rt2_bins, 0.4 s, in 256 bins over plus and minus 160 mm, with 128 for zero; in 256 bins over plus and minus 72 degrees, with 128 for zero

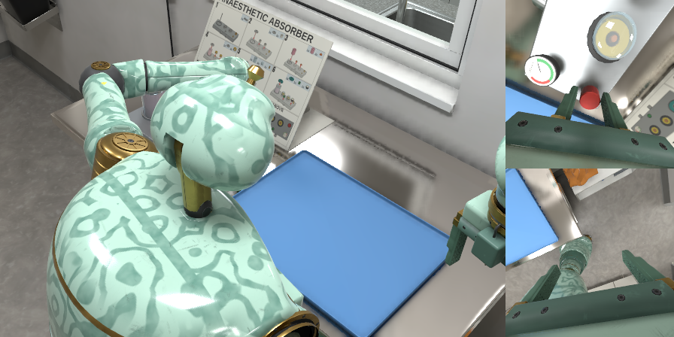R 331 -279 361, 0 0 -100, -5 -100 0, 110. L 427 467 64, 0 0 -100, 90 43 0, 42. Base. Camera -208 -497 993, 44 61 -66, 81 -58 0

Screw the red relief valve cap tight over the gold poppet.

0 128 128 128 128 128 128 0 128 128 128 128 128 118 211 128 128 128
